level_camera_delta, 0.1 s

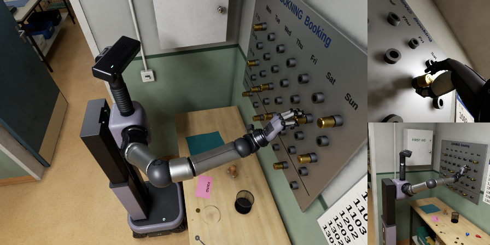R 329 564 489, 99 0 12, 0 -100 0, 40, tips 13 13 105, 20 66 106, 5 65 105, -8 34 56. Base. Camera 1994, -6 75 66, 100 7 0

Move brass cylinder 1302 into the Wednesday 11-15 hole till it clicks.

R500500500500500500485t501513500i498488500m499488500r500499500 B500500500
